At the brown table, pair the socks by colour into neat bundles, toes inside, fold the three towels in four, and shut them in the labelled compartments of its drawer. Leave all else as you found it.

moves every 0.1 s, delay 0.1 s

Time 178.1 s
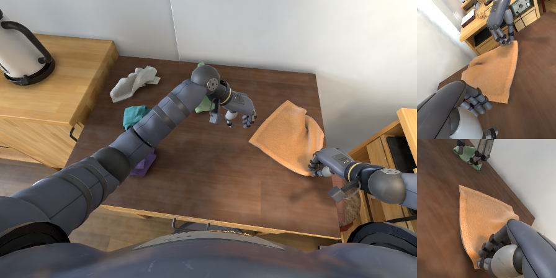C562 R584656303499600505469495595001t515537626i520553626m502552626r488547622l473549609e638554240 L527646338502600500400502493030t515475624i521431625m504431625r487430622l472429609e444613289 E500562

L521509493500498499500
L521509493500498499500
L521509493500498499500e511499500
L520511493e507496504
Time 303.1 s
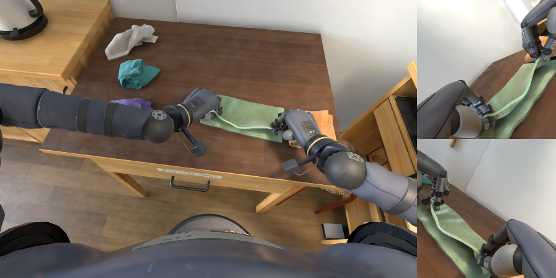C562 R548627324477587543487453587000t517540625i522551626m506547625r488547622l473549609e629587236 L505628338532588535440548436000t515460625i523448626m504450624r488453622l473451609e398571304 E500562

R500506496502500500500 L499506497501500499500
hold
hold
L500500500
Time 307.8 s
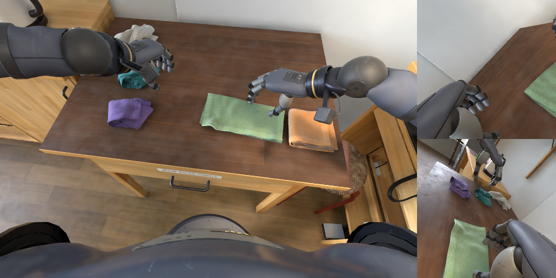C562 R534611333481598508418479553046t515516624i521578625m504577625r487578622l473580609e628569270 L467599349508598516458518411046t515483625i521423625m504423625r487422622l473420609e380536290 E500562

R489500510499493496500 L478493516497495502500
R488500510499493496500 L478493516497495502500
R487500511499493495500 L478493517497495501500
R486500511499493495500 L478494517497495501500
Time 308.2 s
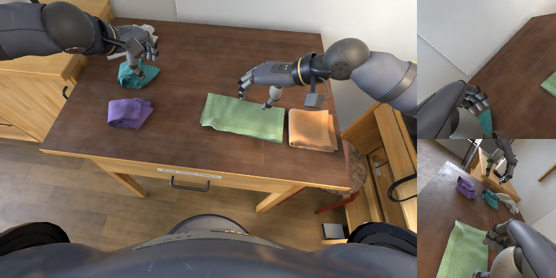C562 R530611337486599505412485545046t515516624i521578625m504577625r487578622l473580609e624571277 L458597356505599512464513408046t515483625i521423625m504423625r487422622l473420609e379534287 E500562

R485500511499493496500 L478494517497495501500
R485501511499493496500 L478495517498495501500
R485501510499493495500 L479495518498496501500
R486501509499493496500 L481496516498496501500e502495501
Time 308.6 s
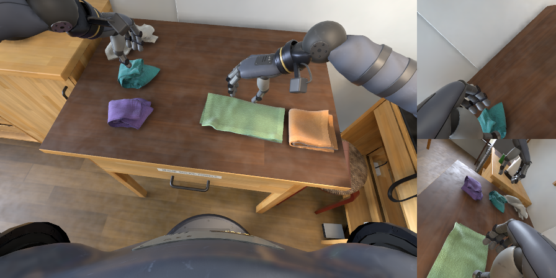C562 R523611342493600502406493534046t515516624i521578625m504577625r487578622l473580609e614573290 L447594364503600508471508405046t515483625i521423625m504422625r487422622l473420609e378533286 E500562

R488502508500494497500 L484497514498497501500
R491502506500496498500 L488498510499498501500
R493501504500497498500 L492499507499498500500
hold
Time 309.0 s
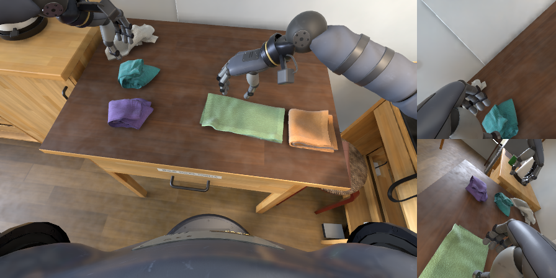C562 R519612345497600501404497527046t515516624i521578625m504577625r487578622l473580609e609573295 L442593369502600506474506403046t515483625i521423625m504423625r487422622l473420609e378532286 E500562

R499499501 L499500501
hold
hold
R496503499
R491506499
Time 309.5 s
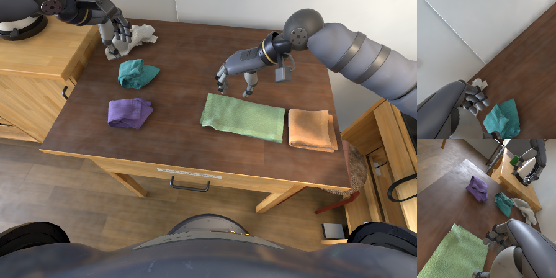C562 R518612345498600501404497526046t515516624i521578625m504577625r487578622l473580609e608573296 L441593370502600505475505403046t515483625i521423625m504422625r487422622l473420609e378532286 E500562

R487511499
R485514499
R485517499500499500500
R486518500
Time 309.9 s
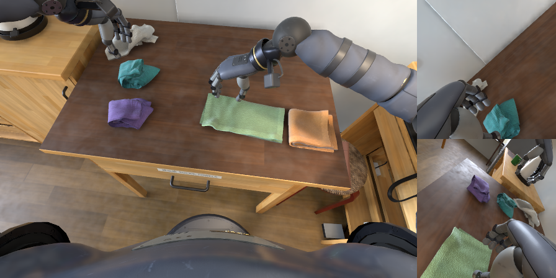C562 R513616345498600501404497526046t515516624i521578625m504577625r487578622l473580609e605576298 L441593370502600505475505403046t515483625i521423625m504422625r487422622l473420609e378532286 E500562

R489519500
R491520500
R493520500
R495517500
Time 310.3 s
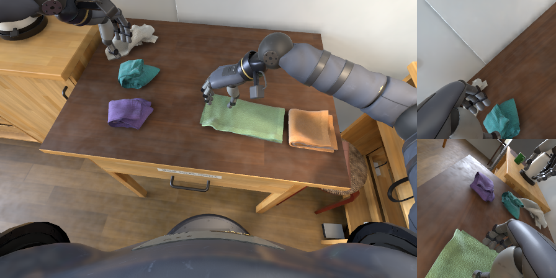C562 R508625345498600501403498525046t515516624i521578625m504577625r487578622l473580609e600580299 L441593369502600505475505403046t515483625i521423625m504422625r487422622l473420609e378532286 E500562

R498512501
R499508500
R500504500
hold
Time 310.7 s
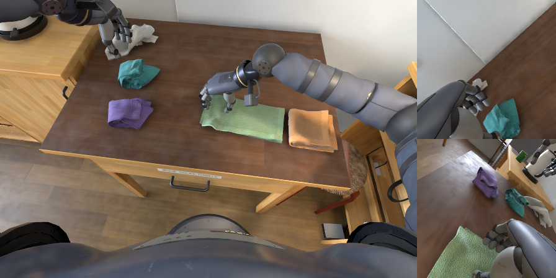C562 R506631345498600501403497525046t515516624i521578625m504577625r487578622l473580609e598583299 L441593370502600505475505403046t515483625i521423625m504422625r487422622l473420609e378532286 E500562

R500500500
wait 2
R500501500
R500503500
R500504499
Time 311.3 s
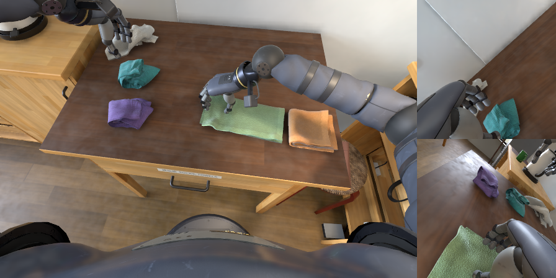C562 R506632346498600501403497525046t515516624i521578625m504577625r487578622l473580609e598583299 L441593370502600505475505403046t515483625i521423625m504422625r487422622l473420609e378532286 E500562

R500504499
R500504500
R500504500
R500505500
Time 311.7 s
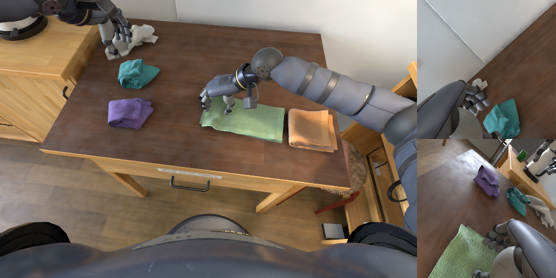C562 R506633346497600501403497525046t515516624i521577625m504577625r487578622l473580609e598584299 L441593370502600505475506403046t515483625i521423625m504422625r487422622l473420609e378532287 E500562

Ri500500501m499501501
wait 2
Rt500505500i500494500m500495500r500494500l500496500
R502504499
R503504499i500493500m500495500r500494500l500496500
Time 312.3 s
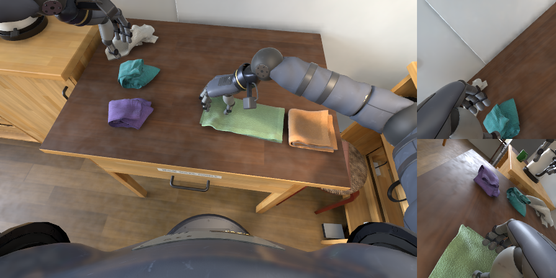C562 R506633346497600501403497525041t515517624i521573626m504573625r487573622l473577609e598584299 L441593370502600505475506403046t515483625i521423625m504422625r487422622l473420609e378532287 E500562

R503504499t500505500i500493500m500495500r500494500l500496500
R503504499i500493500m500495500r500494500l500496500
R503504499t500505500i500492499m500495500r500494500l500496500
R503504500t500505500i500492499m500495500r500494500l500495500
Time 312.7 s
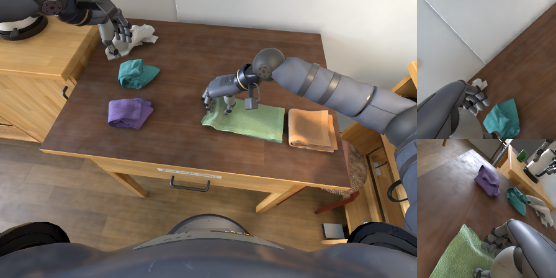C562 R507633345497600501403497525033t515520624i521567626m504568625r487567622l472572609e599584298 L441593370502600505475506403046t515483625i521423625m504422625r487422622l473420609e378532287 E500562

R504504500t500505500i500493500m500495500r500494500l500495500
R504504499t500506500i500495500m500495500r500494500l500495500
R503504499t500506500i500494500m500495500r500494500l500495500
R503504500t500506499i500493499m500495500r500494499l500494500
